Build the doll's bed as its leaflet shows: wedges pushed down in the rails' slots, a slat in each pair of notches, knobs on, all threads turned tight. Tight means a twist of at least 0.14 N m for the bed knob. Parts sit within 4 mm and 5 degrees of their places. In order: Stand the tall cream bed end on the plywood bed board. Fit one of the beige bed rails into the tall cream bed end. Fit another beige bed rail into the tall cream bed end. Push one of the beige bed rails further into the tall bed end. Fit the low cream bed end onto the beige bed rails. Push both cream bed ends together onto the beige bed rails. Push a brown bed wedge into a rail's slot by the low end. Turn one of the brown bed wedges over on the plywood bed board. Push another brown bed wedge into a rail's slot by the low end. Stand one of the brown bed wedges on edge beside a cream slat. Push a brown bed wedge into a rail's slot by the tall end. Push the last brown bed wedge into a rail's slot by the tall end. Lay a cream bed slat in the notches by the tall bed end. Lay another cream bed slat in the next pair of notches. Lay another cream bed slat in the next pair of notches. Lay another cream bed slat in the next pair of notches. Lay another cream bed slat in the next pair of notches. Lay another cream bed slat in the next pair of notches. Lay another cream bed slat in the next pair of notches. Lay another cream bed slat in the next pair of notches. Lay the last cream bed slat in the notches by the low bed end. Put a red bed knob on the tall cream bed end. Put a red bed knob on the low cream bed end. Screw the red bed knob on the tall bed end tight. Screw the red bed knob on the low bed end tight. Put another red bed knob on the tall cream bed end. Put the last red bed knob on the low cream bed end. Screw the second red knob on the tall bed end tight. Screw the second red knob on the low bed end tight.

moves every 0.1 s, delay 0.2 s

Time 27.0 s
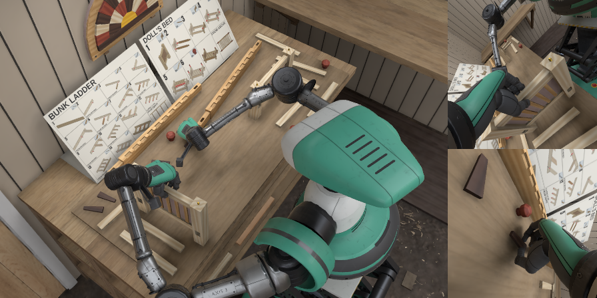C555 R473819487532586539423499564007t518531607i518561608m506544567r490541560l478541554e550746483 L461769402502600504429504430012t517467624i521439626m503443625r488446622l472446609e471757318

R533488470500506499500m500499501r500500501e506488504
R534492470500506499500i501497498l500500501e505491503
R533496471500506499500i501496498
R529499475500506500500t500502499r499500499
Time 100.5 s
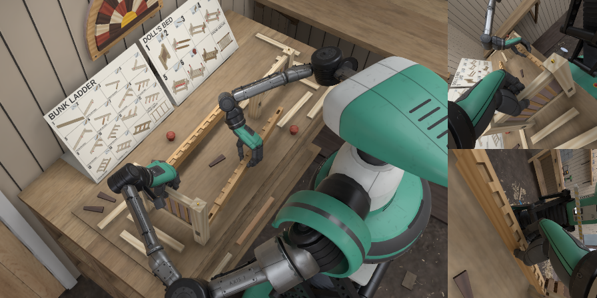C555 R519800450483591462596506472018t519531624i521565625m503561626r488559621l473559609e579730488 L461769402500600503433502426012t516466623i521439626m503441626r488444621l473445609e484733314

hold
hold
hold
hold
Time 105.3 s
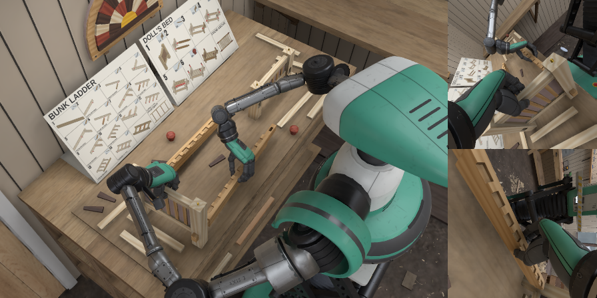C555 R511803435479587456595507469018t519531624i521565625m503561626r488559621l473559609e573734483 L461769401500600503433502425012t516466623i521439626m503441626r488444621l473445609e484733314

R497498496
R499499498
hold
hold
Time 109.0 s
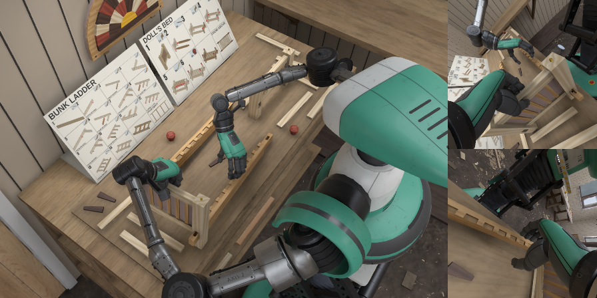C555 R504793439473594482568506427059t515510624i521584626m504583626r488584621l472586609e575729486 L462769404497600497433496426011t516466623i521438626m503441626r488444621l473445609e482732317

R487498508505527493500e499490502
R487498509504527493500e499493501
R488498509504528494500e501495502
R487498510503528495500e500495502
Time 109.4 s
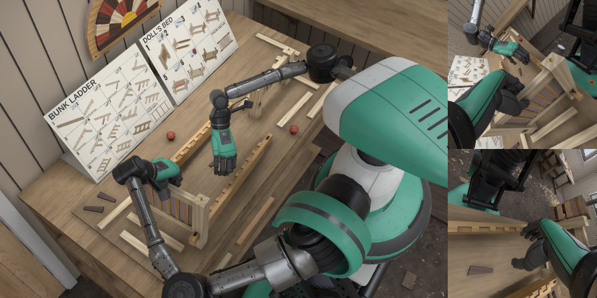C555 R498792443479598502535509407058t515510624i521584626m504583626r488584621l472586609e574725487 L462769404497600497433496426011t516466623i521438626m503441626r488444621l473445609e482732317

R487499510502528495500
R487498510501528495500
R487498510500528495500
R487498511498528496500
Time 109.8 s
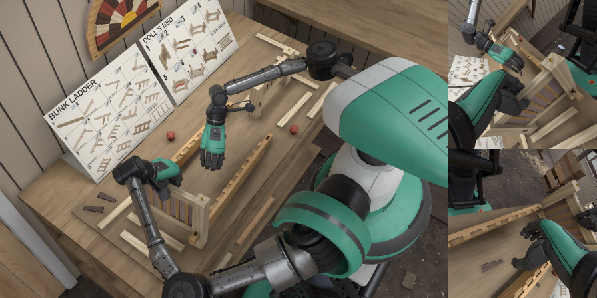C555 R493792447491599513495512401058t515510624i521584626m504583626r488584621l472586609e574723487 L462769404497600497433496426011t516466623i521438626m503441626r488444621l473445609e482732317

R488498511497529497500e503495503
R488498512497529498500e504494504
R488498512496528498500e503496503
R488499512495528498500e504498503
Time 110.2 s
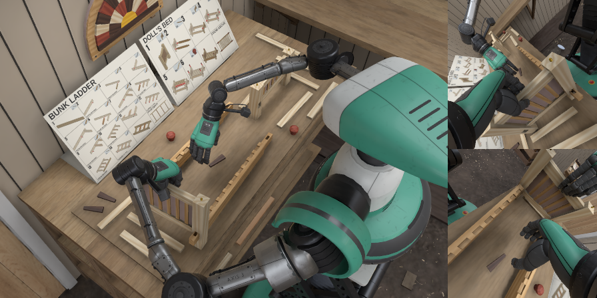C555 R488791452503599512455512412058t515510624i521584626m504583626r488584621l472586609e574722488 L462769404497600497433496426011t516466623i521438626m503441626r488444621l473445609e482732317

R488498513494528499500e506497504
R489499513493528499500e506498504
R489498513492527500500e507497504
R489498513490527501500
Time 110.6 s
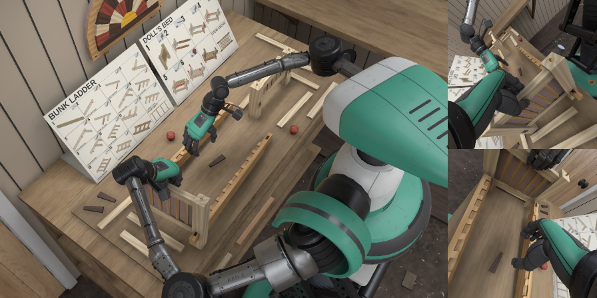C555 R484790457509600502423508437058t515510624i521584626m504583626r488584621l472586609e576721489 L462769404497600497433496426011t516466623i521438626m503441626r488444621l473445609e482732317

R489498513489527501500
R490500513489526501500
R490499513488526502500
R491499513487526502500
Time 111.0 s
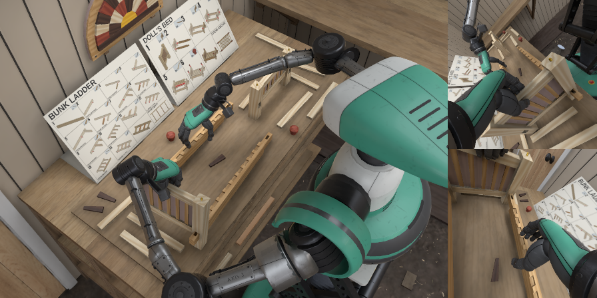C555 R479789462506599484404501473058t515510624i521584626m504584626r488584621l472586609e579720491 L462769404497600497433496426011t517466623i521438626m503441626r488444621l473445609e482732317

R491499513486525503500e506500503
R491499512487523504500e506499503
R492500512488521504500e504501502
R494508509489518503500e502505500
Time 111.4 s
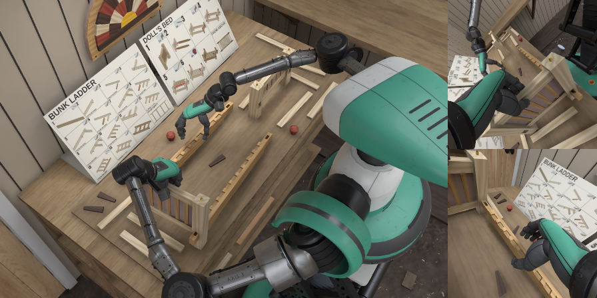C555 R474789466494594465401497511058t515510624i521583626m504584626r488584621l472586609e582721492 L462769404497600497433496426011t517466623i521438626m503441626r488444621l473445609e482732317

R495515507491515502500e500507498
R497520504494509501500e497510497
R498519502497504501500
R499513502
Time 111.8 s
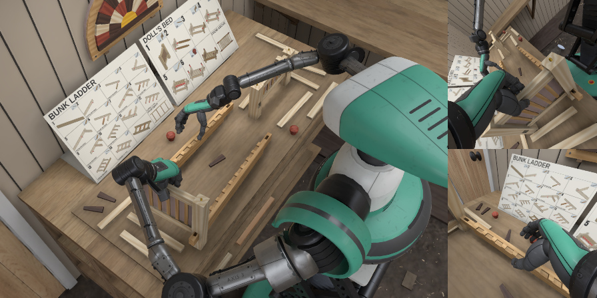C555 R471791470479586455407497538058t515510624i521583626m504584626r488584621l472586609e583723492 L462769404497600497433496425011t517466623i521438626m503441626r488444621l473445609e482732317

R500505501
hold
hold
hold
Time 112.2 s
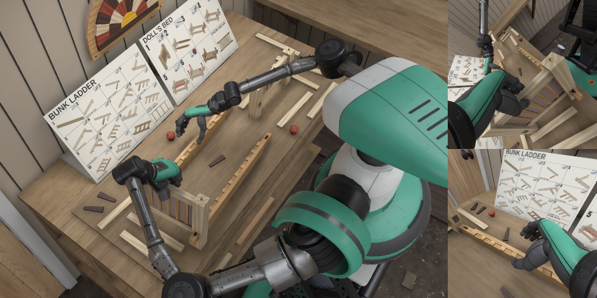C555 R470797470476585453409497541058t515510624i521583626m504584626r488584621l472586609e582726491 L462769404497600497433496426011t517466623i521438626m503441625r488444621l473445609e482732317

hold
hold
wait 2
R500500501
hold
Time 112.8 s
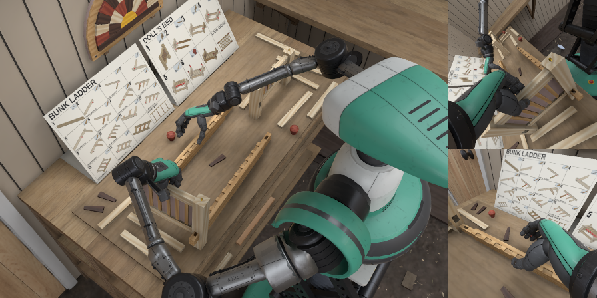C555 R470797470476585453409497541058t515510624i521583626m504584626r488584621l472586609e582726491 L462769404497600497433496426011t517466623i521438626m503441625r488444621l473445609e482732317

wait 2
R500506502503501497500r500501500 L501503500t501484495i500508498m501506498r500503499
R501511503506501495500 L501502500t499500500i500501500m500501500r500501500
R502512502507500495500 L501501500t500501500i500499500m500499500r500499500l500499500
R502511501506500496500 L501501500t499501500i500498500m500498500r500498500l500498500
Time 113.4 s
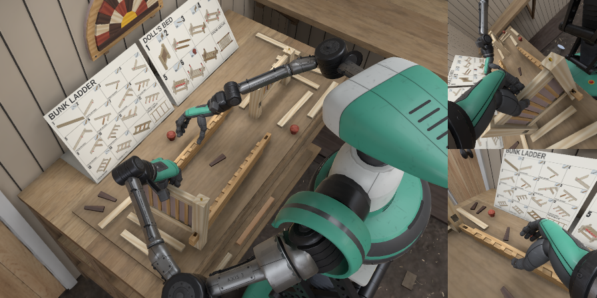C555 R470798471477586455409498541058t515510624i521583626m504584626r488584621l472586609e582725491 L462769404497600497433496426012t517466623i521438626m503441626r488444621l473445609e482732317

R501507501 L501499500t500501499i500497499m500497499r500497500l500497500
R501502500501501499500 L501496500t500501500i500497500m500497500r500496500l500496500
L500487500t499507500i500493500m500491500r500491500l499488500
R500499500500500500500 L500479500t499513500i500489499m501487500r500488500l500483501
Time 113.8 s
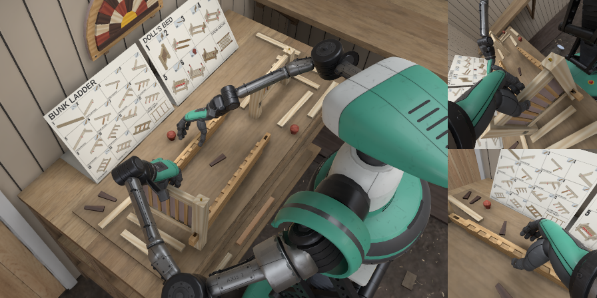C555 R471803472482591462409500542058t515510624i521583626m504584626r488584621l472586609e580726490 L462769404497600497433496426017t517470624i521436626m503440626r488442621l473443609e482732317

R500500500 L500475500t499517501i500486499m501486500r500485500l498481501
L500475500i500488499m501486499r500488501l500484500
L500478500t499507500m501491500r499488500l500489499
L500483500
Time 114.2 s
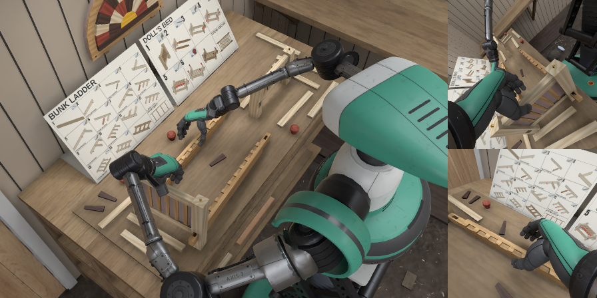C555 R471802472482591462409500542058t515510624i521583626m504584626r488584621l472586609e580726490 L462762404497600497433496426040t516481624i521425625m503427625r488430621l472426610e481730317

L500490500
hold
hold
hold
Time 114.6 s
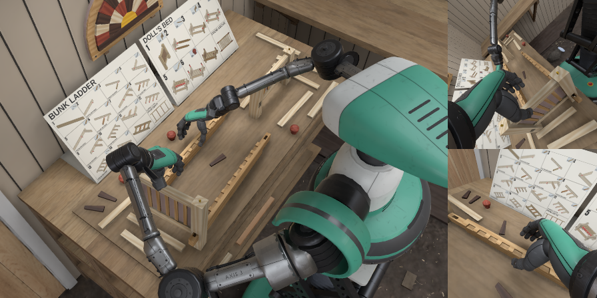C555 R471803472482591462409500542058t515510624i521583626m504584626r488584621l472586609e580726490 L462754404497600497433496426055t515488624i521418625m504418625r487418621l472416609e480728318

hold
hold
hold
R501499499
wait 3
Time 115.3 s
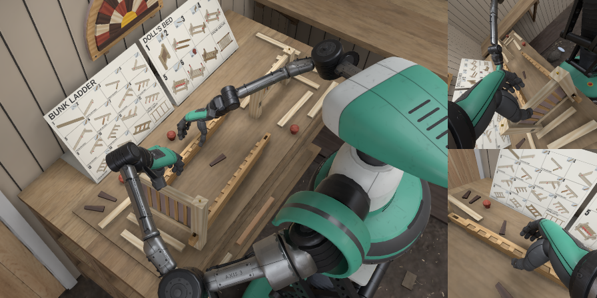C555 R471802472482591462409500542058t515510624i521583626m504584626r488584621l472586609e580726490 L462754404497600497433496426055t515488624i521418625m504418625r487418621l472416609e480728318

R500508500t500505500i500495500m500494500r500495500l500494500
R500517500
R501522499r500495500l500495500
R501521500t500504500i500495500m500494500r500495500l500495500
R501515500t500504500i500495500m500494500r500495500l500494500
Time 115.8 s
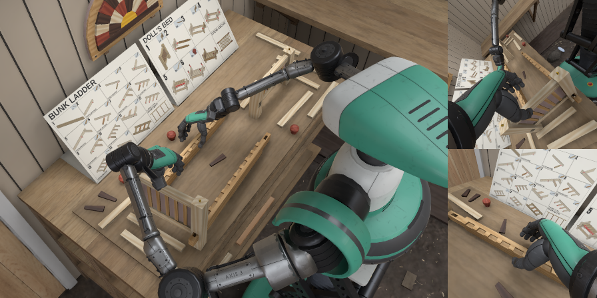C555 R471806472482591462409500542051t515513625i521580626m504579626r488581621l472581609e579727489 L462754404497600497433496426055t515488624i521418625m504418625r487418621l472416609e480728318

R501509500t500504500i500494500m500494500r500495500
R500504500500500500500t500504500i500494500m500494500r500495500l500495500
R500501500t500504500i500494500m500494500r500495500l500495500
Rt500504500i500494500m500494500r500495500l501494500
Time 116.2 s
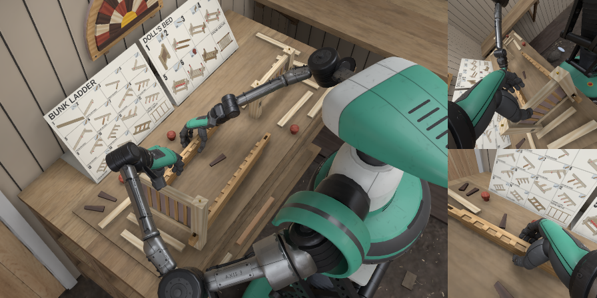C555 R472813472482591462409500542041t515518625i521574626m504573626r488575621l472575609e578731487 L462754404497600497433496426055t515488624i521418625m504418625r487418621l472416609e480728318

Rt500505500i500494500m500494500r500495500l501495500
Rt500505500i500494500m500494500r500495500l500495500
Rt500505500i500494500m500494500r500495500l500495500
Rt500505500i500498500m500493500r500495500l500495500
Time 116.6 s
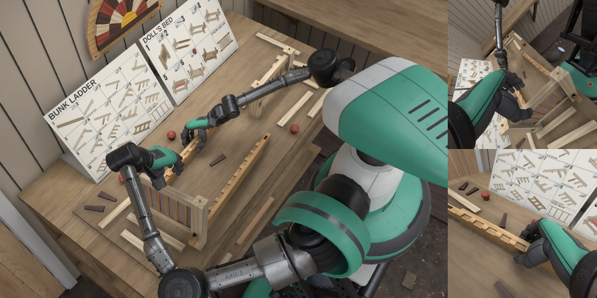C555 R471813471482591462409500542029t515522625i521567626m504565626r488569621l473569609e578731487 L462754404497600497433496426055t515488624i521418625m504418625r487418621l472416609e480728318

Rt500505500m500499499r500495500l500495500
Rt500512497i500493498m500496498r500492500l500493500
Rt502523492i500487495m500494496r500492500
Rt503531487i499482493m500490495
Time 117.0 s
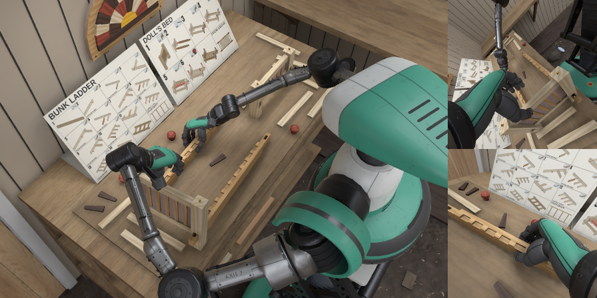C555 R471813472482591462409500542022t515525625i521564626m504561627r488563621l472563609e578731487 L462754404497600497433496426055t515488624i521418625m504418625r487418621l472416609e480728318

Rt503530488r500496498
Rt502530488i499482494m500490496r501494498l500499500
hold
Rr501495498
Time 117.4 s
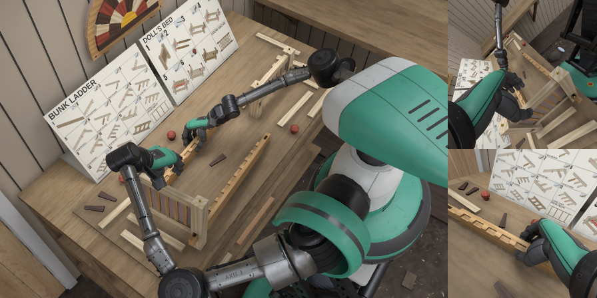C555 R472813471482591462409500542018t516528624i521562625m504561625r487558622l472557609e578731487 L462754404497600497433496426055t515488624i521418625m504418625r487418621l472416609e480728318

hold
Rt504530489m501490496r500495498
Rt503530489i499487496
hold
hold
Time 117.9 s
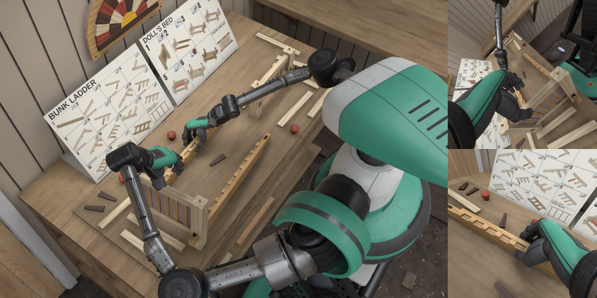C555 R471813471482591462409500542018t516528624i521562626m503560625r488558622l472556609e578731487 L462754404497600497433496426055t515488624i521418625m504418625r487418621l472416609e480728318

Rt501529488i499486495
hold
hold
hold
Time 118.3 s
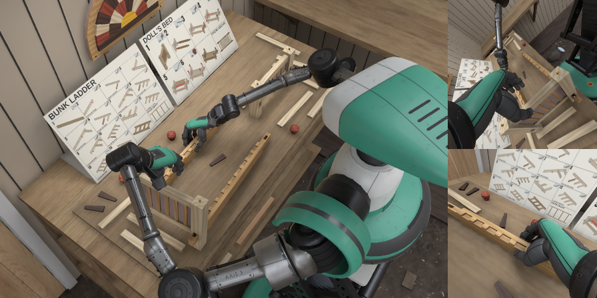C555 R472813471482591462409500542018t517529624i521563626m504560626r487558622l472556609e578731487 L462754403497600497433496426055t515488624i521418625m504418625r487418621l472416609e480728318

hold
hold
R500487503499499500500e501489504
R499475506498498501500e504485507
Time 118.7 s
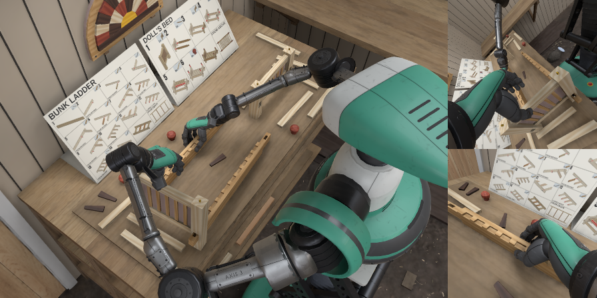C555 R472813471482591462409500542018t517529624i520563626m504560626r487558622l472556609e578731487 L462754403497600497433496426055t515488624i521418625m504418625r487418621l472416609e480728318

R496473514496497503500e507495505
R496483518494495504500e508513500
R495497512495496503500e502517495
R495509500497498502500
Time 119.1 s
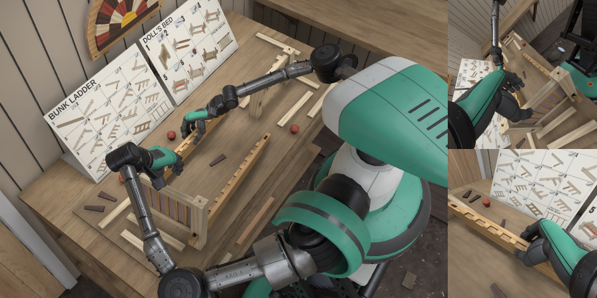C555 R471805475482589457408500538018t517529624i520564626m504560626r487557622l472556609e579728489 L462754404497600497433496426055t515488624i521418625m504418625r487418621l472416609e480728318

R495508494499499501500
hold
hold
hold
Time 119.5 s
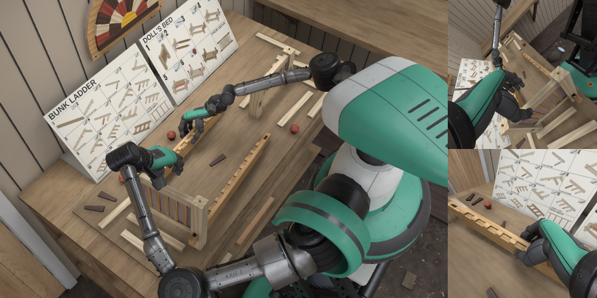C555 R468807476481586453406499535018t517529624i520564626m504560626r487557622l472556609e579734487 L462754404497600497433496426055t515488624i521418625m504418625r487418621l472416609e480728318

hold
hold
hold
R499501498500498504500
R499502496501497507500
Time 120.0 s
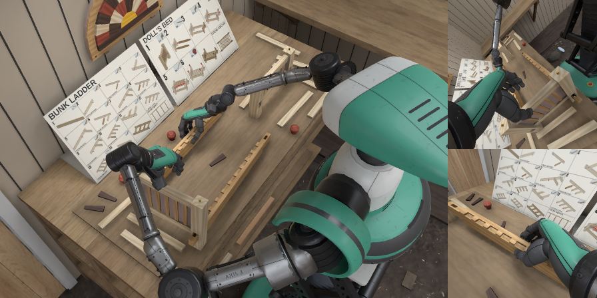C555 R469807476481586453406499535018t517529624i520564626m504560626r487557622l472556609e579734486 L462754404497600497433496426055t515488624i521418625m504418625r487418621l472416609e480728318

R499503496501497507500
R499501497500498506500
hold
R500499500500500501500
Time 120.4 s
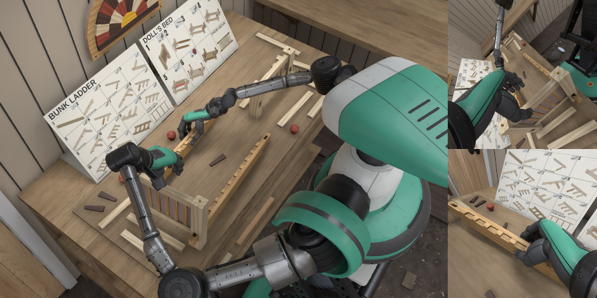C555 R468808475476585453406491532018t517529624i520564626m504560626r487557622l472556609e581738485 L462754404497600497433496426055t515488624i521418625m504418625r487418621l472416609e480728318

hold
hold
hold
R500499499499500501500
R500499499499499502500
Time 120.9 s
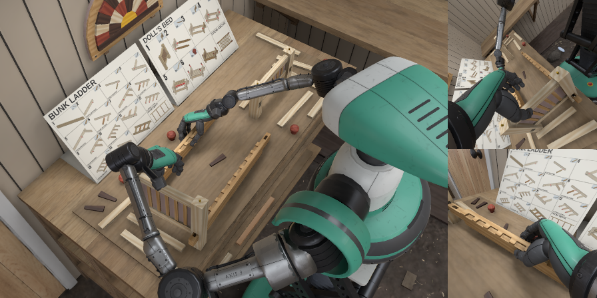C555 R467808474474584453406489531018t517529624i520564626m504560626r487557622l472556609e581740485 L462754404497600497433496426055t515488624i521418625m504418625r487418621l472416609e480728318

R501499499499499501500
R500498500499500501500
R500498500499500501500
hold
